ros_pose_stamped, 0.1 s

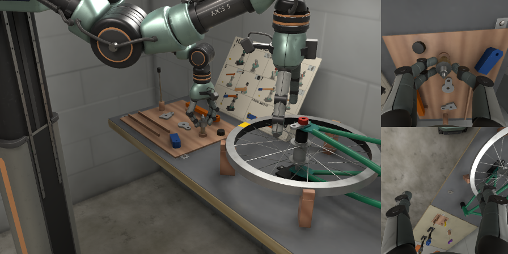R 619 -136 1159, 0 0 -100, 0 100 0, 126, tips 0 -75 146, 12 74 147, -12 74 147. L 304 379 863, 0 0 -100, -66 -75 0, 27, tips 0 22 145, 12 -22 146, -12 -22 146. Base. Camera 681 -831 1461, -29 85 -44, 95 32 -2
right_pose: {position: {x: 0.6188, y: -0.1360, z: 1.1593}, orientation: {x: -0.001, y: -1.000, z: 0.001, w: 0.001}}
right_gripper: {position: 0.1261}
right_thumb: {thumb_x: 0.0000, thumb_y: -0.0749, thumb_z: 0.1456}
right_index: {index_x: 0.0115, index_y: 0.0736, index_z: 0.1467}
right_middle: {middle_x: -0.0115, middle_y: 0.0736, middle_z: 0.1467}
left_pose: {position: {x: 0.3044, y: 0.3786, z: 0.8629}, orientation: {x: -0.936, y: 0.351, z: 0.000, w: 0.000}}
left_gripper: {position: 0.0269}
left_thumb: {thumb_x: 0.0000, thumb_y: 0.0223, thumb_z: 0.1453}
left_index: {index_x: 0.0115, index_y: -0.0218, index_z: 0.1460}
left_middle: {middle_x: -0.0115, middle_y: -0.0217, middle_z: 0.1461}
base: {forward: 0.0000, left: 0.0000, turn_left: 0.000}

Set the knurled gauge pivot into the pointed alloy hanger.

right_pose: {position: {x: 0.6189, y: -0.1359, z: 1.1593}, orientation: {x: -0.001, y: -1.000, z: 0.001, w: 0.001}}
left_pose: {position: {x: 0.3046, y: 0.3786, z: 0.8630}, orientation: {x: -0.936, y: 0.351, z: 0.001, w: 0.000}}
left_gripper: {position: 0.0189}
left_thumb: {thumb_x: 0.0000, thumb_y: 0.0173, thumb_z: 0.1454}
left_index: {index_x: 0.0115, index_y: -0.0187, index_z: 0.1460}
left_middle: {middle_x: -0.0115, middle_y: -0.0186, middle_z: 0.1461}
base: {forward: -0.0001, left: 0.0001, turn_left: 0.000}
